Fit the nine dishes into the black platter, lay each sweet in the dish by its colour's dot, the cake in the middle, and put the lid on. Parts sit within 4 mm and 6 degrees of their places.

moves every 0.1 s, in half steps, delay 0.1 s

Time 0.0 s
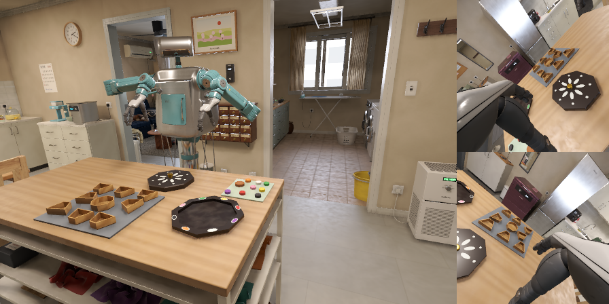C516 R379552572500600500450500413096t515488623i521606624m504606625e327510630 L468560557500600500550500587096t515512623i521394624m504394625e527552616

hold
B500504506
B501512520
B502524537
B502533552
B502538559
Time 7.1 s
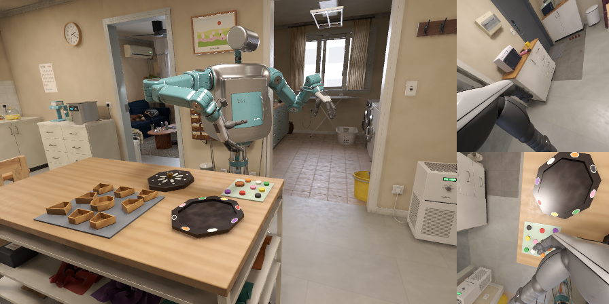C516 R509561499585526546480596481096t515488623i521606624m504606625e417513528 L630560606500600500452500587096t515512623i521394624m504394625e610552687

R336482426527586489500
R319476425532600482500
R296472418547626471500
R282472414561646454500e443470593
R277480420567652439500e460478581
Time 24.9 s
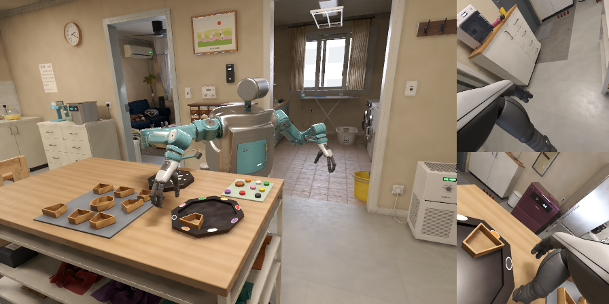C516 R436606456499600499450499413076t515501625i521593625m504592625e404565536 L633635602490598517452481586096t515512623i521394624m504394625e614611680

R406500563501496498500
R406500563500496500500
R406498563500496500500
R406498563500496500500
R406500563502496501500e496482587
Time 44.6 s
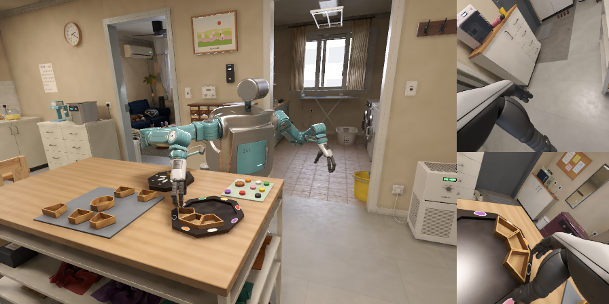C516 R449606459500600499495499400076t515501625i521592626m504592626e402567538 L633635602490598517452481586096t515512623i521394624m504394625e615612680

R420500567503524500500
R422500565502524501500e475494582
R427500559500524500500
R434500552500520500500
R449506541502516501500
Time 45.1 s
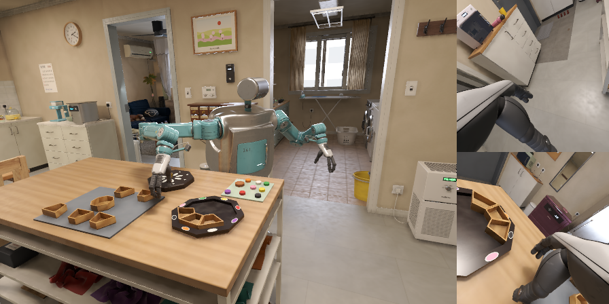C516 R428606475500600499472499404076t515501625i521592626m504592626e394564561 L633635602491598517452481586096t515512623i521394624m504394625e614611680

R465508528502510501500
R480506515500506500500
hold
hold
hold
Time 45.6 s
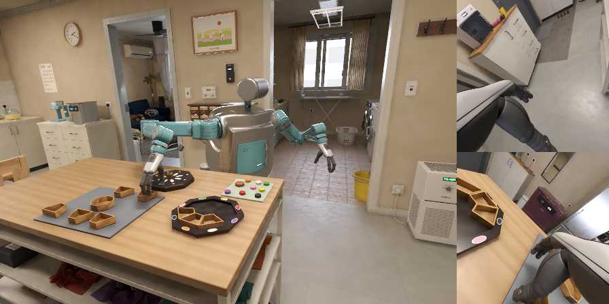C516 R420607482500600499464499407076t515501625i521592626m504592626e393562570 L633635602491598517452481586096t515512623i521394624m504394625e614611680

B497498500
B489492500
B477484499
B466476499
B458470499
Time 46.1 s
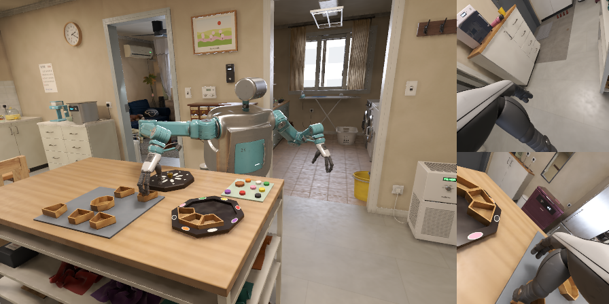C516 R415607484499600500464499407076t515501625i521592626m504592626e388562572 L628636604490598517453481586096t515512623i521394624m504394625e609611683

B454467498
B452467498
B454468499
B459471499
B467477499
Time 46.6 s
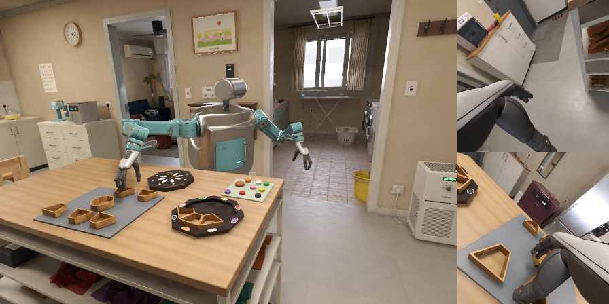C516 R386607498500600499464499407076t515501625i521592626m504592626e360562586 L600635617491598517453481586096t515512623i521394624m504394625e582611695

B478484499
B490493500
hold
hold
hold
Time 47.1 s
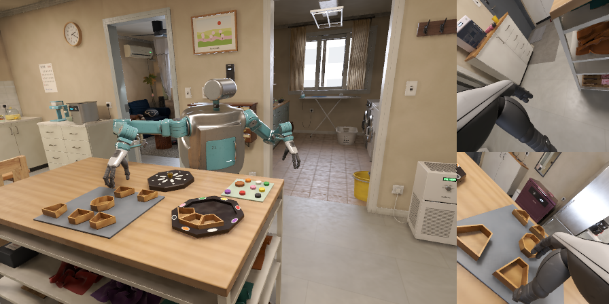C516 R374607504500600499464499407076t515501625i521592626m504592626e348562592 L588635622491598517453481586096t515512623i521394624m504394625e570611701

hold
hold
hold
R501518498t500503500i500498500m500497500
R503536497t500504500i500497500m500495500
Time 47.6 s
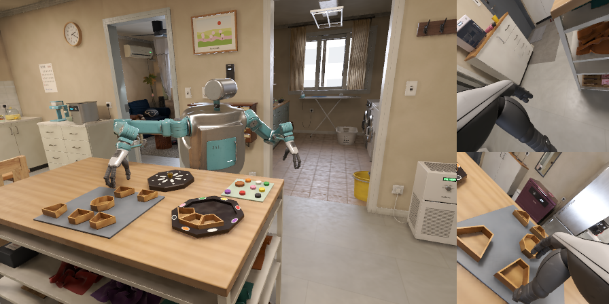C516 R375608504500600499463499407076t515501625i521592626m504592626e349562592 L589635622491598517453481586096t515512623i521394624m504394625e571611701

R503542497t500504500i500497500
R500538500501500498500t500504500i500497500m500495500
R499528502t500504500i500497500m500495500
R500518500500500500500t500504500i500497500m500495500
R500510500t500504500i500497500m500495500
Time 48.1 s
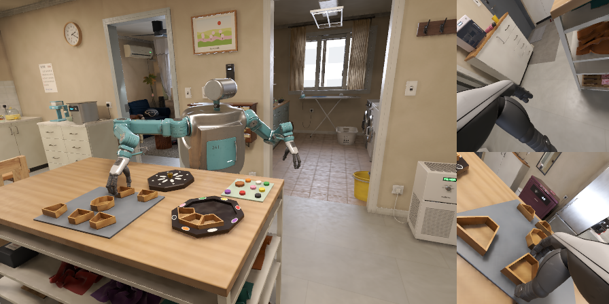C516 R375617504500600500463500407064t515507625i521587626m504585626e349562591 L589635622491598517453481586096t515512623i521394624m504394625e571611701

Rt500504500i500497500m500495500
R500500500t500504500i500496500m500494500
Rt500499500i500496500m500499500
Ri500496500
Ri500496500
